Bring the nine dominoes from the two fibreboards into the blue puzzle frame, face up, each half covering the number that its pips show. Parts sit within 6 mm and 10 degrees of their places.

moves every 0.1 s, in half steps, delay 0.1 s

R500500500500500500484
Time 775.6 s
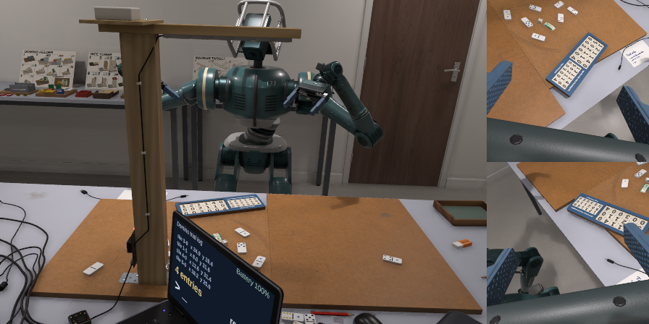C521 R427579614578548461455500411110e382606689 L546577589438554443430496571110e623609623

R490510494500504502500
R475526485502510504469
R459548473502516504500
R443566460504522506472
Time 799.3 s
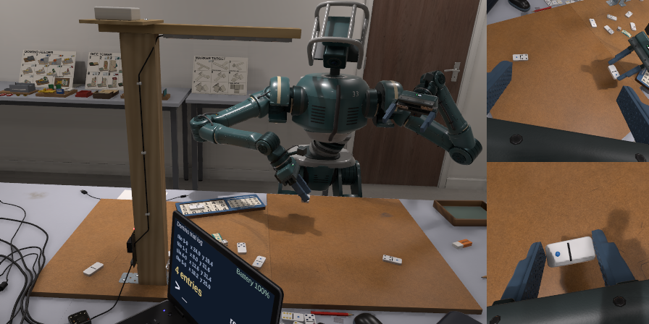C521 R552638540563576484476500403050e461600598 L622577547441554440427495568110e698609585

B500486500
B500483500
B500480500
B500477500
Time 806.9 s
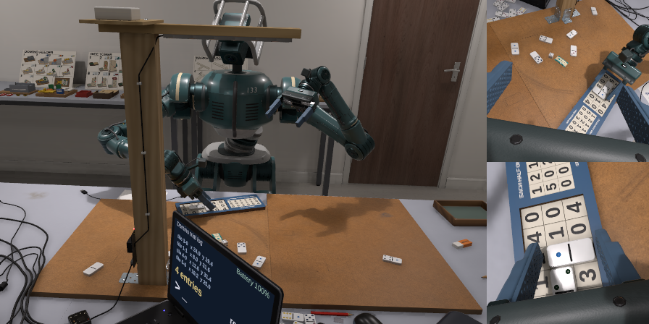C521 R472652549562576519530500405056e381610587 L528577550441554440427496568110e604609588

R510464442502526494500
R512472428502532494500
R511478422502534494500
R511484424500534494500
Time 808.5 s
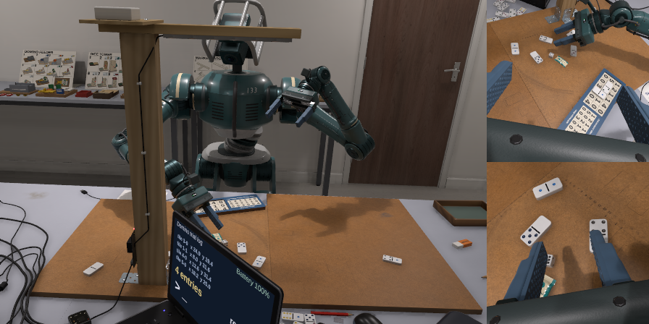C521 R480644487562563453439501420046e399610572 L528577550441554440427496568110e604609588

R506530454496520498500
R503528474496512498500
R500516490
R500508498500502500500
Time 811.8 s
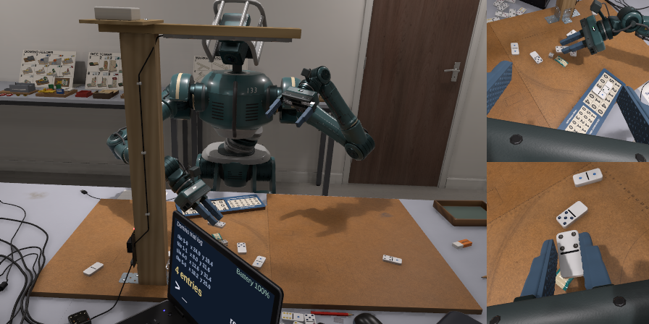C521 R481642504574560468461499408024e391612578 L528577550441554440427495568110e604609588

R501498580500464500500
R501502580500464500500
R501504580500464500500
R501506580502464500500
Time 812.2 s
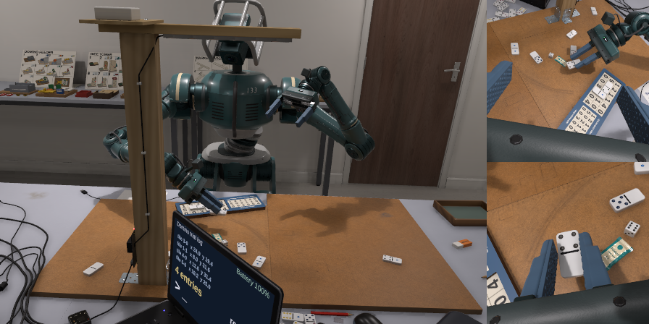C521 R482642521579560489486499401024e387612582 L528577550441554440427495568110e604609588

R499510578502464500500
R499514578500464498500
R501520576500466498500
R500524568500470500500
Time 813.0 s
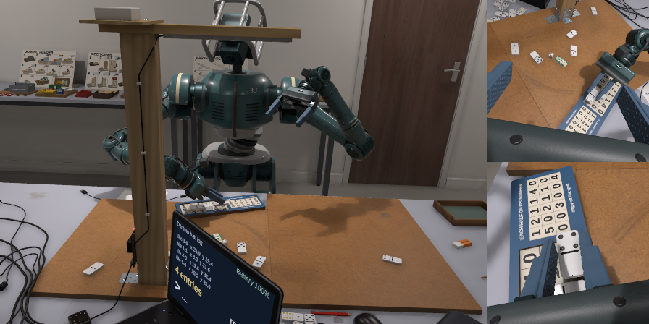C521 R482649549577560523529500404024e385617587 L528577550441554440427495568110e604609588

hold
R500504498
R500508500
R500512500
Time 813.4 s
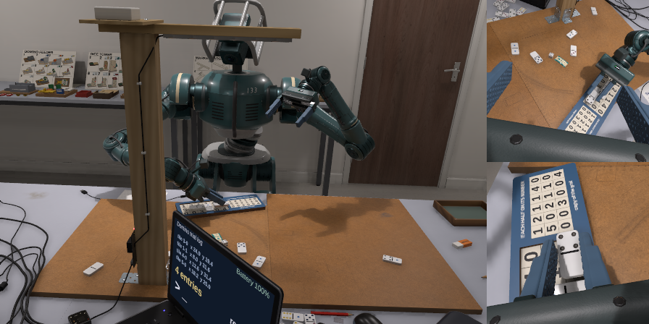C521 R482650549576560524530500405024e385617587 L528577550441554440427496568110e604609588

R498512500
R500510500
R500506500
R500504498
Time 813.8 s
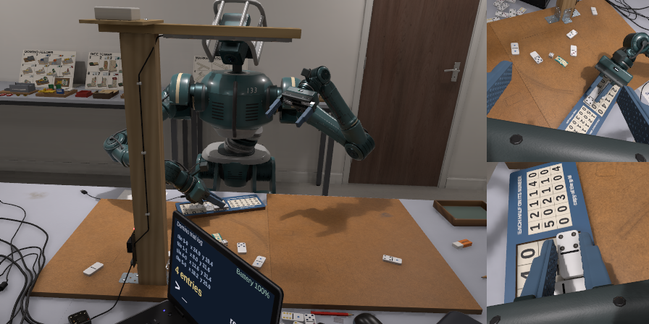C521 R482653549576560524530500405024e385618588 L528577550441554440427496568110e604609588

R500504498
R502502498
R502502498
hold
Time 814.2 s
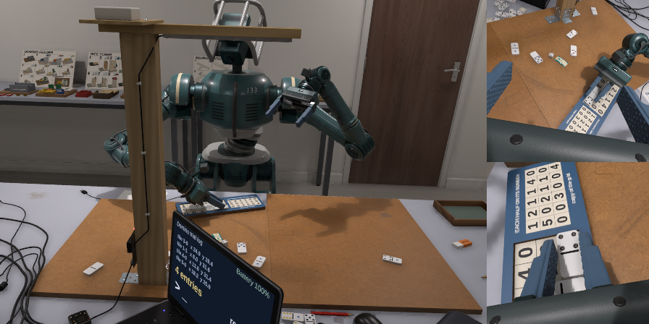C521 R482653549576560524530500405024e386618587 L528577550441554440427496568110e604609588

hold
hold
R500500500500500500515
R500500500500500500506
hold
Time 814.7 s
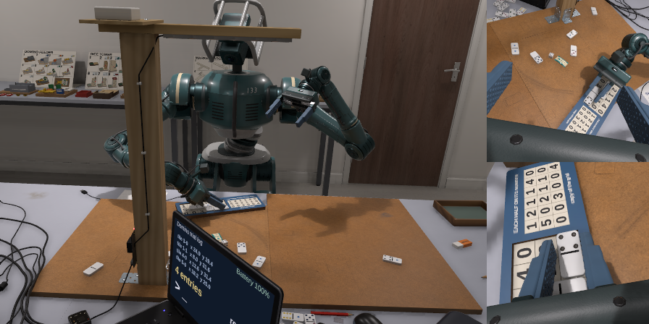C521 R482654549576560524530500405031e386618587 L528577550441554440427496568110e604609588

hold
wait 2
R500492500 L486508488500500498484
R498480500500502500500 L467520475500498498468
R488458492500508500500 L451538464502498498500
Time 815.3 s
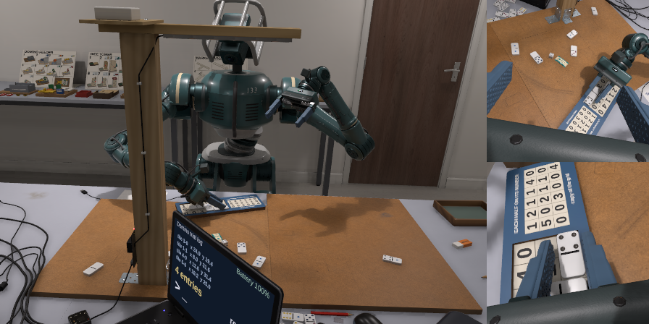C521 R482653549576560524530500405030e386618587 L527578549442555440427496568106e603609587

R477442483500516500514 L439552456502498498465
R465436471500528502500 L434560452502498498500
R457438463500536502500 L434562450502498498467
R453444462500538500500 L436564450502496498500
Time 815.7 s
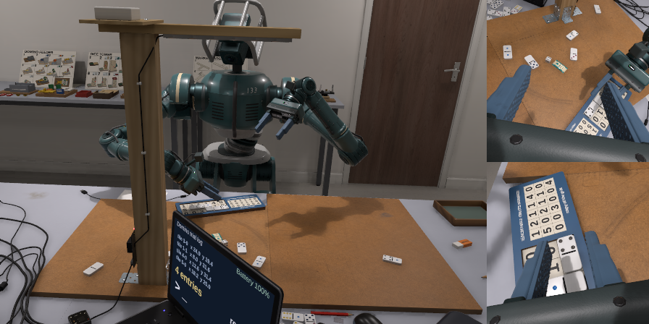C521 R478642546578561515518500402041e380613589 L515588540444557440426497567070e595613581

R451452462500538500500 L434566450502496498500
R451458460500538502500 L434566452502498498500
R451460460500538502500e469462525 L436566452502498496500
R451464460500538502500e471462525 L436568450
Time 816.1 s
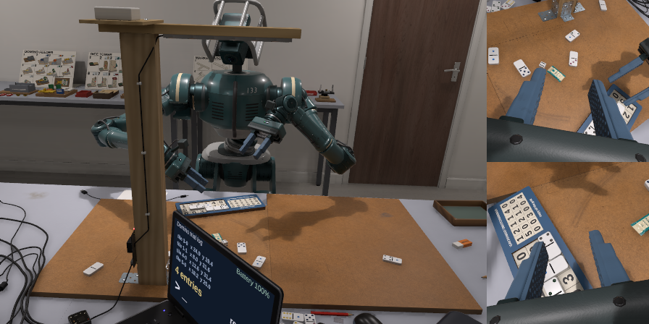C521 R467631537579561492490500401044e372606595 L501602529446559440424497565046e584620577

R451468462500538502500 L436568452502496498500
R451472462500538502500 L436570452502496498500
R451474462500538502500 L436568450502496498500
R451476462500538500500 L438568452502498498500
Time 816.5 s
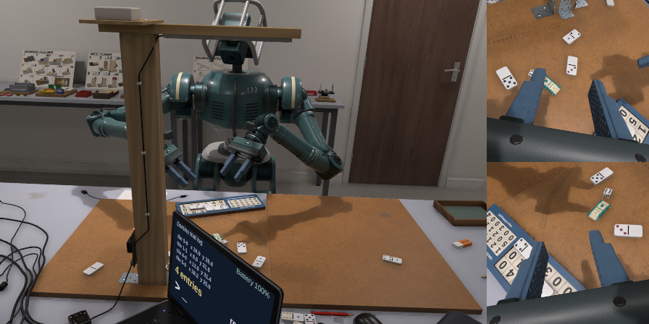C521 R455623528571563468459500409044e365597601 L485619517450562440422498563046e570626575

R451480460500538500500 L438570452502498498500
R451486462502538502500 L438572452502498498500
R451490462502538502500 L440572452502496498500
R453498464500536502500 L445570456502496498500
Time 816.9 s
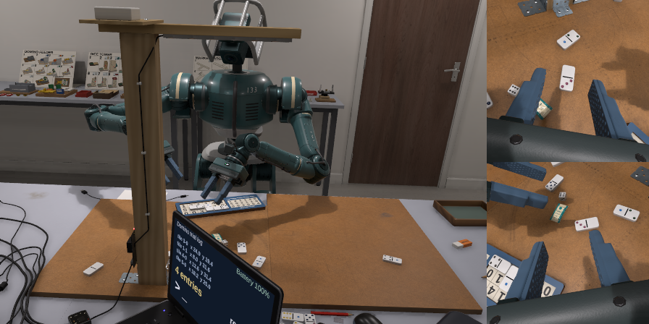C521 R445619521560563452437500422044e363595604 L474633508452564440422499562046e561628574

R457508467500532502500 L449564462502498498500
R469520477500524500500 L463550471
R484524487500514500500 L479534483
R494516494 L494516492500498500500
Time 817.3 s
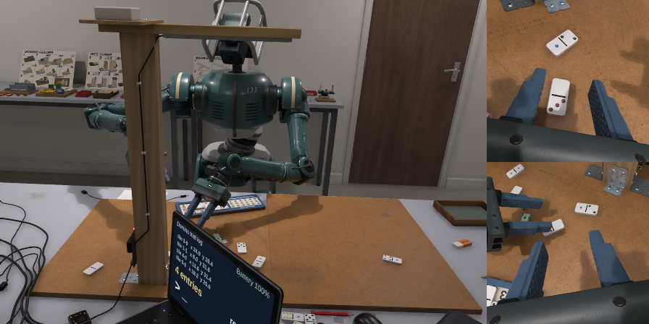C521 R436622514547564439420500440044e363595605 L463647500454565440421500561046e549629573

hold
hold
hold
L504526500500500500503
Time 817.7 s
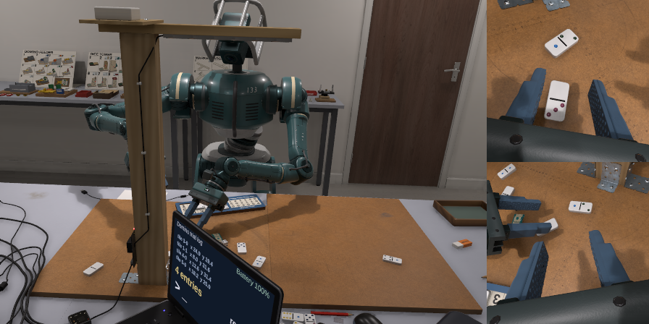C521 R435623513546564438420500440044e363595605 L462648499454565439420500560046e548629573

L506548500500500500493
L506544500
L504524500500500500488
L502514500
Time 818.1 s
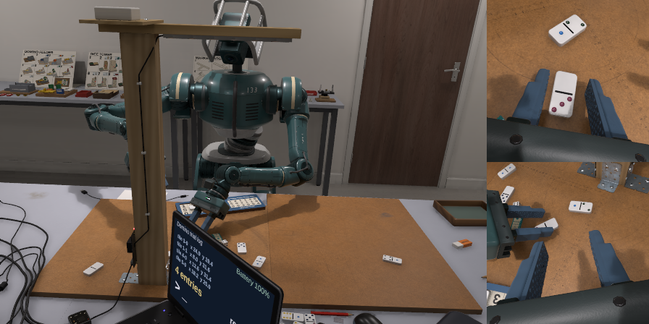C521 R435623513546564438420500440044e363595605 L463656499454565440420500560035e549631575

L500510500
hold
hold
L500500500500500500488
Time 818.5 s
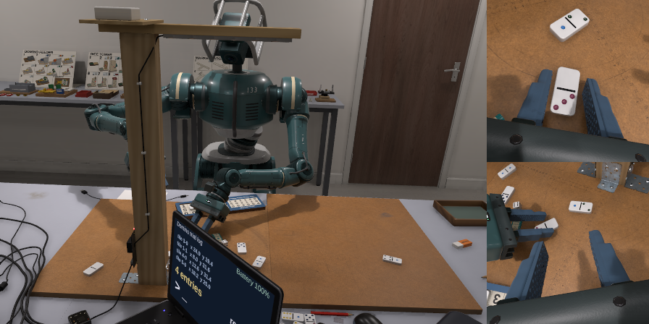C521 R435623513546564438420500440044e363595605 L463658499455565440420500560033e549632576

hold
hold
hold
L500496500500500500497
L500482500500500500497
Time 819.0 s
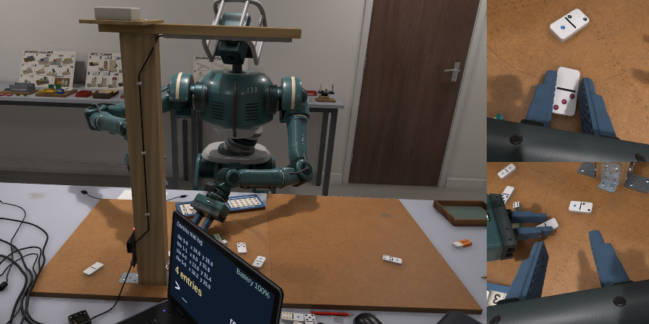C521 R435623513546564438420500440044e363595605 L463658499455565440420500560024e549632576

L500470500500500500497
L500476500
hold
hold
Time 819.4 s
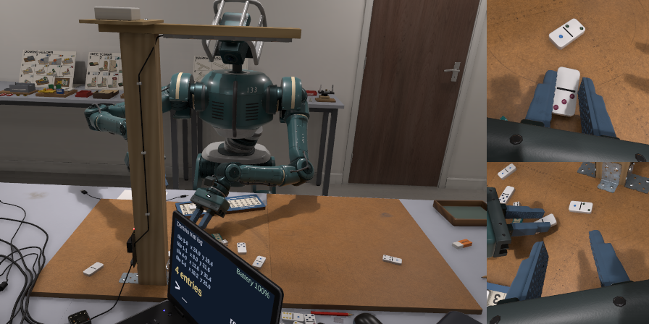C521 R435623513546564438420500440044e363595605 L463653499455565440420500560024e549631574

hold
L500482512500506500500
L499464528500512500500
L498454554500522500500
L497458578500532498500
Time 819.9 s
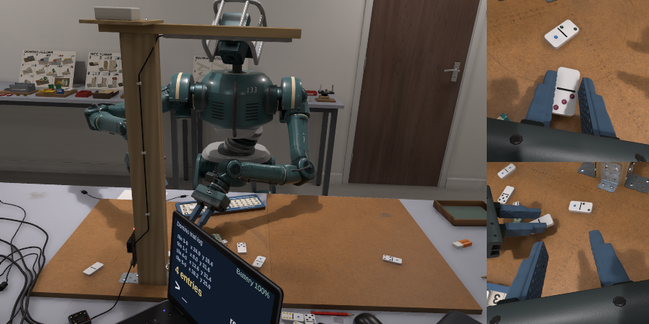C521 R435623513546564438420500440044e363595605 L463649502452565441423500563024e551630574

L497468590500536498500
L497480592502538500500
L497492594502540500500
L495502592500540500500
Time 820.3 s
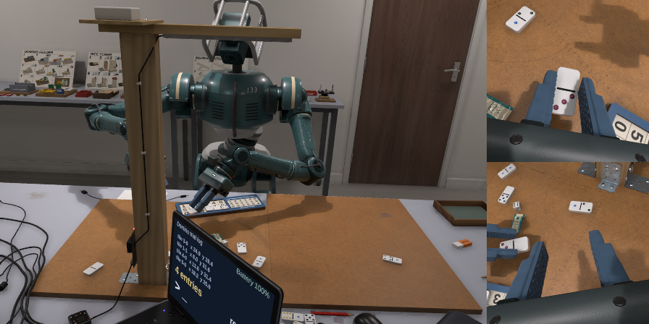C521 R435623513546564438420500440044e363595605 L463642520439566455441500580024e560630575

L495516588500538500500
L497526580502534500500
L498528554502522500500
L499528528500512500500
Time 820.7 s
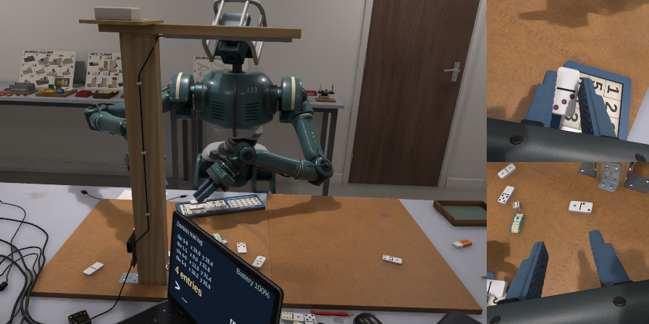C521 R435623513546564438420500440044e363595605 L462644538429565473464500593024e568631578

L498518510
L500508502
L500502500502500500500
hold
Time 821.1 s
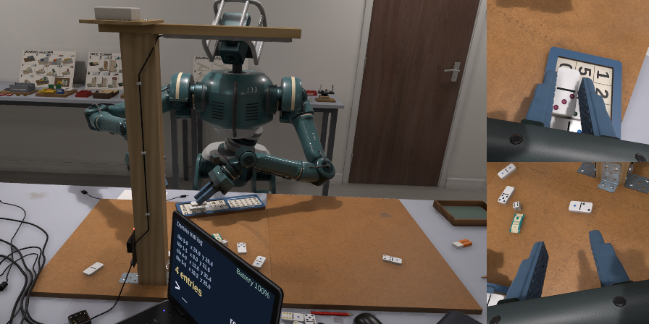C521 R435623513546564438420500440044e363595605 L462648542428565477469500595024e569632580

hold
L498508498
L496518496
L496522498500498500500
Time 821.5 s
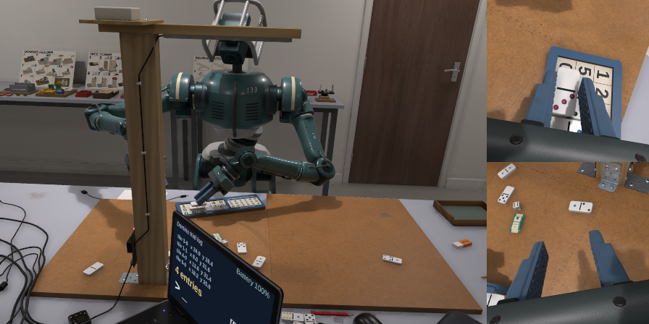C521 R435623513546564438420500440044e363595605 L461649542428566477469500595024e569632580

L498518500
L500514500
L502512500
L502508500
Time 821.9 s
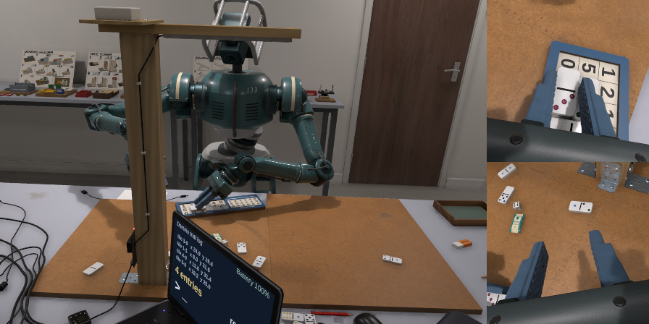C521 R435623513546564438420500440044e363595605 L461653542428566476469500595024e569633581

hold
hold
L502502500
hold
hold
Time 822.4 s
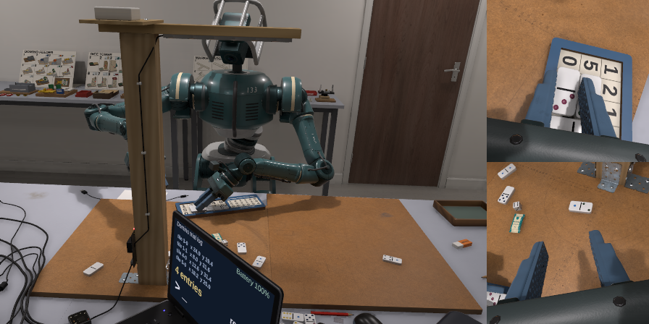C521 R435623513546564438420500440044e363595605 L461654542428566476469500595024e569634582

hold
L500500500500500500506
hold
hold
hold
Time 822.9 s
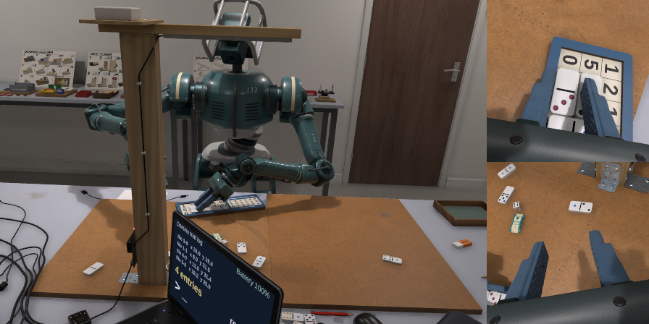C521 R435623513546564438420500440044e363595605 L462654542428566476469500595030e569634582

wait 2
L500490500
L504482498
L526472489500496500500
L551468478500492500516
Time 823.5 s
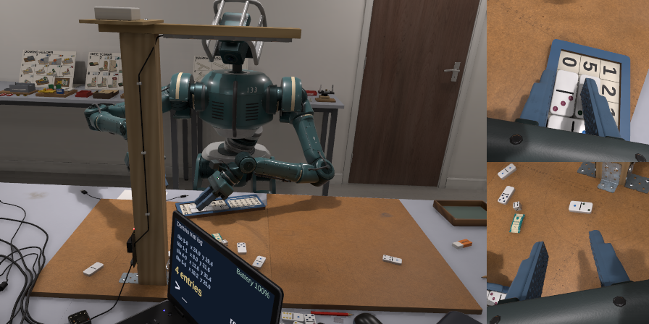C521 R435623513546564438420500440044e363595605 L462652542428566476469500595030e569633581

L577470469500488500500
L595476461500484502528
L603482457500482502500
L603486457498482502520
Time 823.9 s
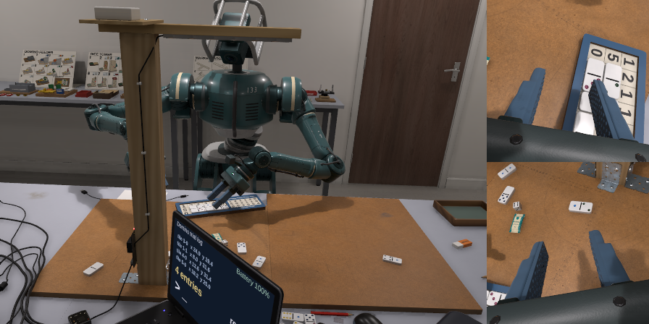C521 R435623513546564438420500440044e363595605 L477646535430565470460500592052e581629584

L603490457498482500500
L603492457500482500500
L605492455500482500500
L605494457500482502500
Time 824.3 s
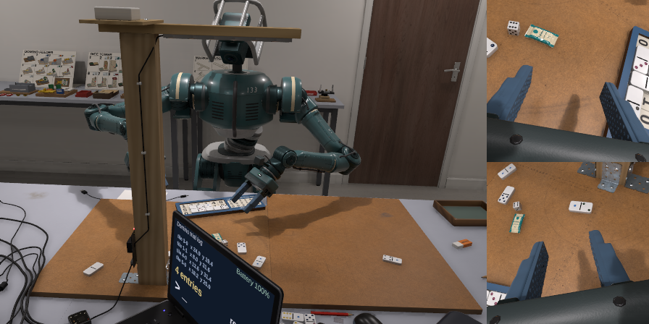C521 R435623513546564438420500440044e363595605 L503643524435564459447500585072e598621592

L605496457500482502500
L605498457500482500500
L603498457498484500500
L605500455498482500500
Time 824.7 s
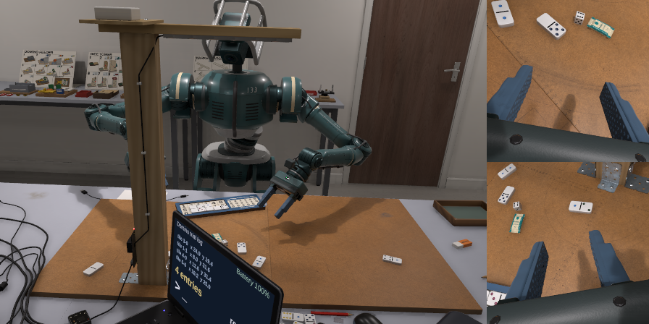C521 R435623513546564438420500440044e363595605 L525642515441563451436500577072e608615599

L605500455500482500500
L605500457500482502500
L605502457498482502500
L607504454498482500500
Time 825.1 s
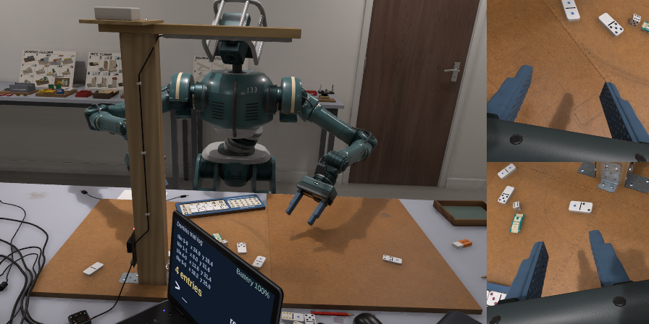C521 R435623513546564438420500440044e363595605 L548641505447562443426499568072e612610604

L607504454500482500500
L605504455498482500500
L605508455498482500500
L603510457498482500500
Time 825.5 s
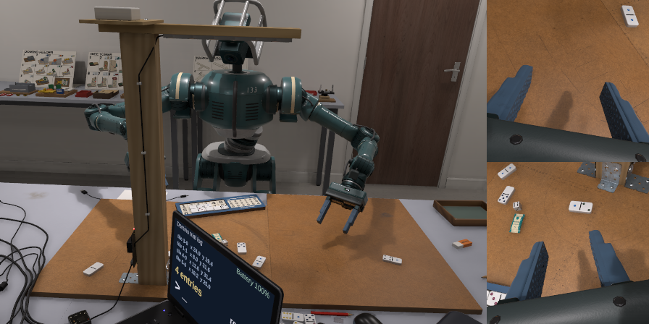C521 R435623513546564438420500440044e363595605 L569642497454562436419500558072e613609604

L605512457500480500500
L605514455498480500500
L601518457498482500500
L589522461498486500500
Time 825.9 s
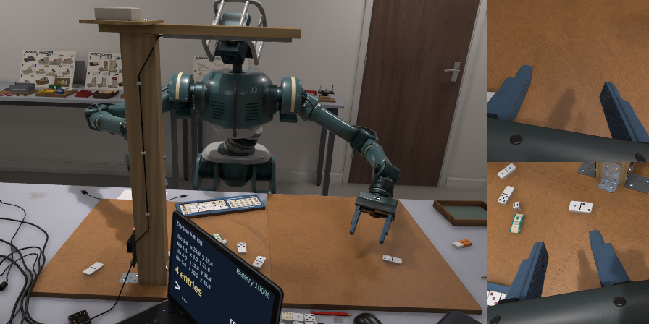C521 R435623513546564438420500440044e363595605 L591645487463561430412500547072e611610601

L563522472500490500500
L536522485500492500500
L514514494
hold
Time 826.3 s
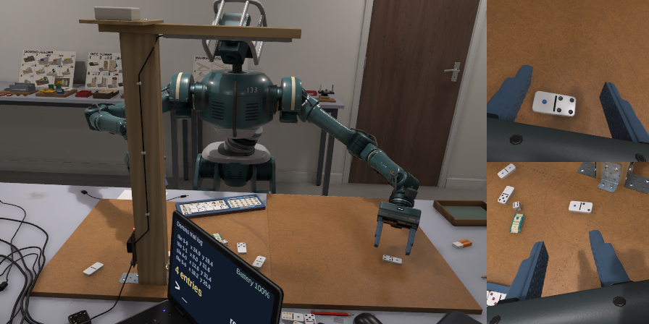C521 R435623513546564438420500440044e363595605 L605649481468560427408499539072e607611595

hold
hold
L506514506500498498503
L508526508500498498493
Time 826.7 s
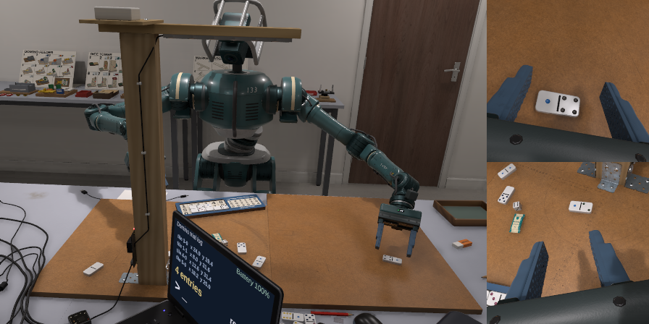C521 R435623513546564438420500440044e363595605 L606650481469560426408500539072e607612595

L506524506500498500500
L504518504500498500484
L502514502500500500500
L500510500
